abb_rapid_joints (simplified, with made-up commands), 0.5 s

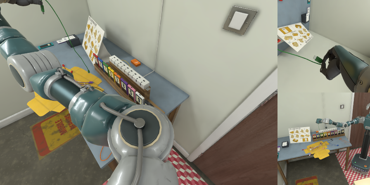R joints 87 28 16 35 -77 -72 -28, 537 -709 1322, -67 -68 -31, 71 -70 0, 0, tips 17 38 107, 19 52 109, 7 46 62, -10 44 56, -23 42 51. Torso joints 752. Base. Head -85 48. Camera 62 -84 1471, 6 -67 -74, -100 -9 0
MoveAbsJ [86.7,28.3,16.2,34.7,-77.5,-71.6,-28.3], v10, fine, tool0;
g_MoveTo 0.0;
Set_thumb [17.3,38.3,106.9];
Set_index [19.0,51.6,108.6];
Set_middle [6.5,45.6,62.2];
Set_ring [-10.4,43.7,55.9];
Set_little [-22.6,41.7,50.9];
Set_torso [751.6];
Set_base [0.0,0.0,0.0];
Set_head [-84.9,47.8];

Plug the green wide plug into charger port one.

g_MoveTo 0.1;
Set_thumb [19.4,50.4,99.8];
Set_index [22.0,40.5,100.6];
Set_middle [6.5,45.7,62.3];
Set_ring [-11.0,43.8,55.3];
Set_little [-22.2,41.6,51.0];
Set_base [0.2,0.0,0.0];
